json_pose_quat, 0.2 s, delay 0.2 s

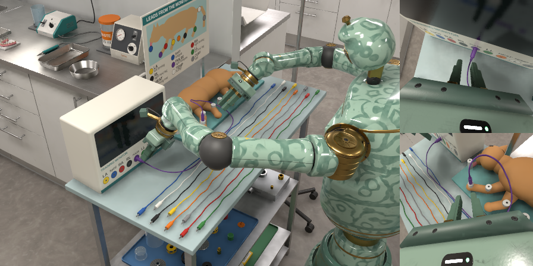R 586 -43 110, 43 63 -64, 84 -54 3, 22. L 659 319 85, 47 23 -85, 8 -97 -23, 21. Base. Camera -141 1184 1003, 46 -67 -58, -83 -55 -2
{"right": {"position": [0.586, -0.043, 0.110], "rotation": [0.189, -0.792, -0.442, -0.377], "gripper": 0.022}, "left": {"position": [0.659, 0.319, 0.085], "rotation": [0.119, -0.962, -0.009, -0.244], "gripper": 0.021}, "base": [0.000, 0.000, 0.000]}

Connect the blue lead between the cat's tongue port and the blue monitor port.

{"right": {"position": [0.555, -0.123, 0.132], "rotation": [0.114, -0.806, -0.517, -0.263]}, "left": {"position": [0.633, 0.342, 0.092], "rotation": [0.151, -0.944, -0.148, -0.252]}, "base": [0.000, 0.000, 0.001]}
